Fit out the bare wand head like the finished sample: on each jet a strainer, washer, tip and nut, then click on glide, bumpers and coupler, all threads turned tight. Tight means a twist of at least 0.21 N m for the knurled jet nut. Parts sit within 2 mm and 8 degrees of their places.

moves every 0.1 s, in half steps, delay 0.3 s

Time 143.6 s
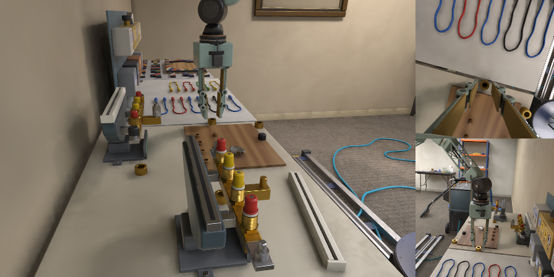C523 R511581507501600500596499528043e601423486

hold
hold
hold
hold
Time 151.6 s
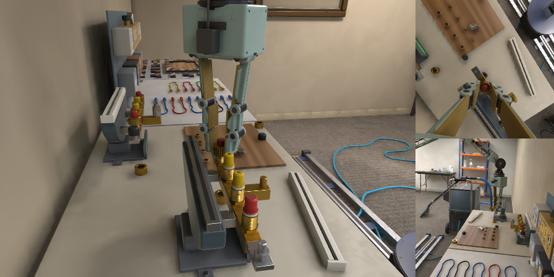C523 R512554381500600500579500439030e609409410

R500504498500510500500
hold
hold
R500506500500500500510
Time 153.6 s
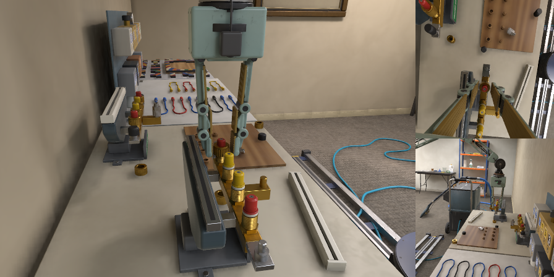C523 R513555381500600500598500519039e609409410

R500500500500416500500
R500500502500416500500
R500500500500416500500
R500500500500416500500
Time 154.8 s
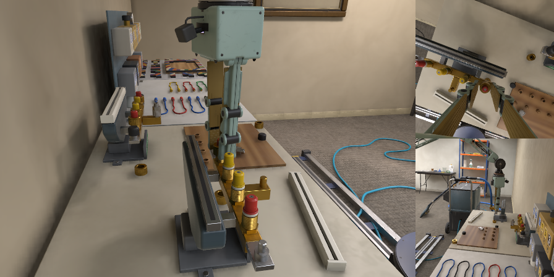C523 R513555381500600500456500590039e609410410

R500500500500416500500
R500500500500416500500
R500500500500418500500
R500500500500418500500
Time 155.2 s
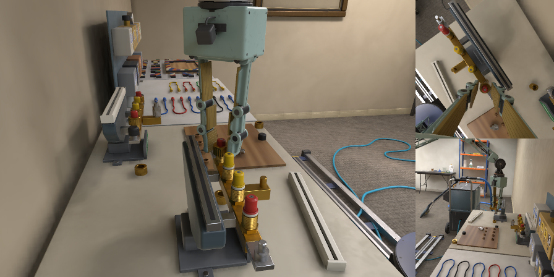C523 R513555381500600500413500549039e609410410

R500500500500416500500
R500500500500416500500
R500500500500416500500
R500500500500418500500
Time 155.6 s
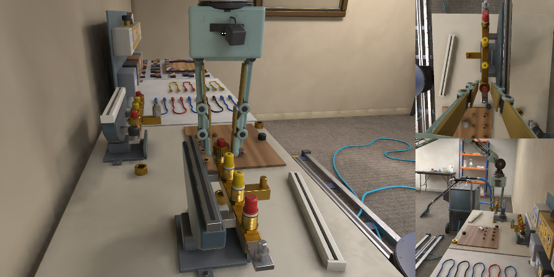C523 R513555381500600500400500490039e609410410

R500500500500418500500
R500500500500418500500
R500500500498416500500
R500500500498418500500
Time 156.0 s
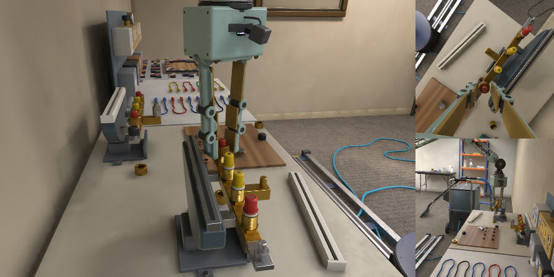C523 R513555381500600500424500435039e609410410

R500500500500426500500
R500500500500438500500
R500500500500460500500
R500500502500484500500
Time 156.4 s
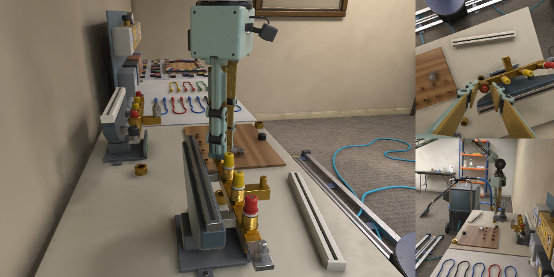C523 R513555381500600500474500403039e609410410

hold
hold
R500500500500500500483
hold
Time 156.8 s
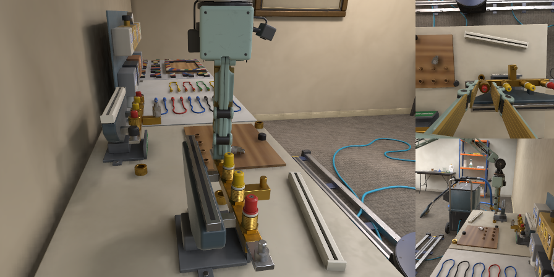C523 R513555381500600500498500400039e609410410

hold
hold
hold
hold
R500500498500514500500
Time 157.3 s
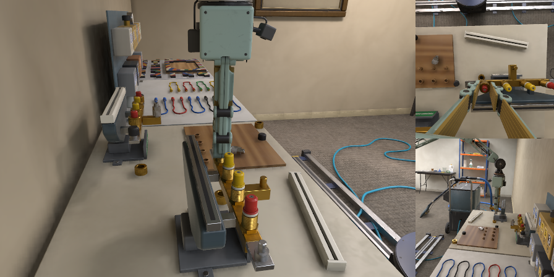C523 R513555381500600500499500400030e609410410

R500500498500544500500
R500500498500570500500
R500500500500582500500
R500500500500584500500
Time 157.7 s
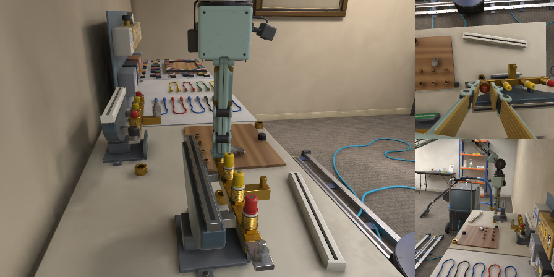C523 R513555381500600500491500400030e609410410

R500500498500586500500
R500500498500584500500
R500500498500584500500
R500500498500584500500
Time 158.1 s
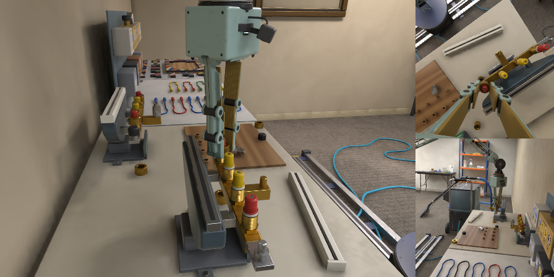C523 R513555381500600500437500422030e609410410

R500500498500584500500
R500500498500582500500
R500500498500582500500
R500500498500584500500
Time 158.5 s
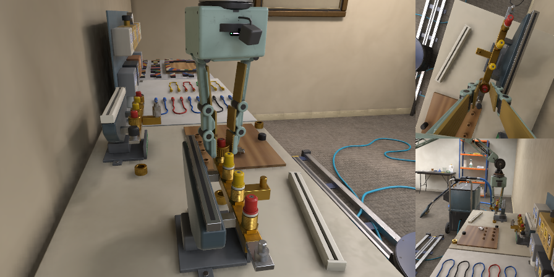C523 R513555381500600500404500473030e609409410

R500500498500584500500
R500500498500584500500
R500500498500582500500
R500500498500582500500
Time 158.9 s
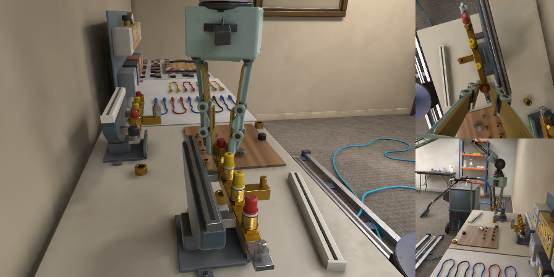C523 R513555381500600500406500533030e610409410

R500500498500584500500
R500500498500584500500
R500500498500584500500
R500500498500584500500
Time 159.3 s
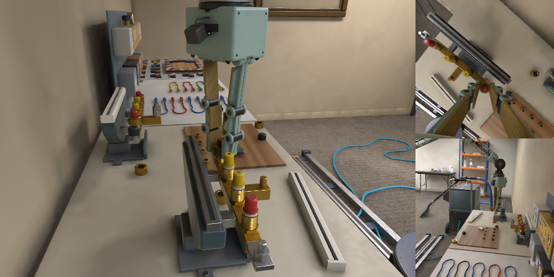C523 R513555381500600500441500581030e610409410

R500500498500582500500
R500500498500582500500
R500500498500584500500
R500500498500584500500
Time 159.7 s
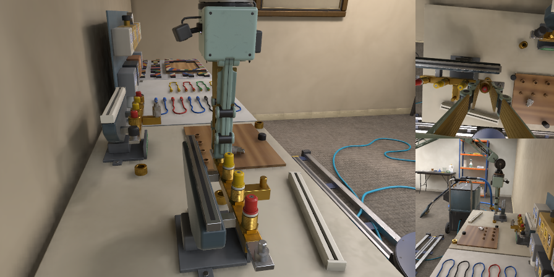C523 R513555381500600500498500600030e609410410

R500500498500584500500
R500500498500584500500
R500500498500584500500
R500500498500582500500
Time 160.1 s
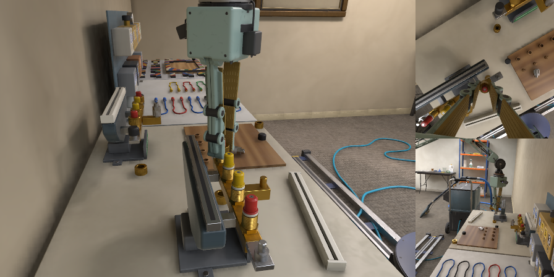C523 R513555381500600500556500583030e609410410

R500500498500582500500
R500500498500584500500
R500500498500584500500
R500500498500582500500
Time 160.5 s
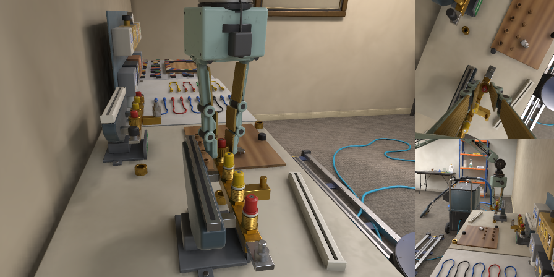C523 R513555381500600500593500537030e609410410

R500500498500584500500
R500500498500584500500
R500500498500584500500
R500500498500582500500
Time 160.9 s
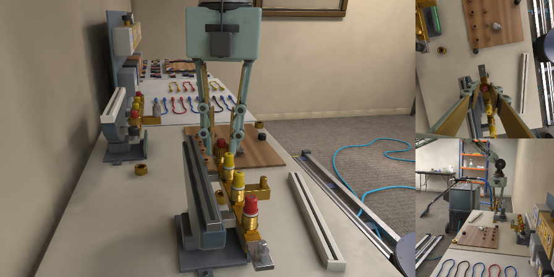C523 R513555381500600500597500476030e609410410

R500500498500572500500
R500500498500562500500
R500500498500538500500
hold
